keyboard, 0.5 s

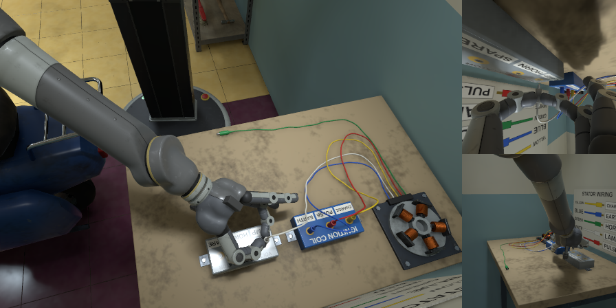R 96 605 123, 74 56 -37, 44 1 90, 4, tips 0 -16 158, 30 93 177, 0 12 161, -30 105 172. Camera 674, 4 88 48, 100 -4 0

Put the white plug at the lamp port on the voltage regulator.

> f9 x4 ring 0 1 -1
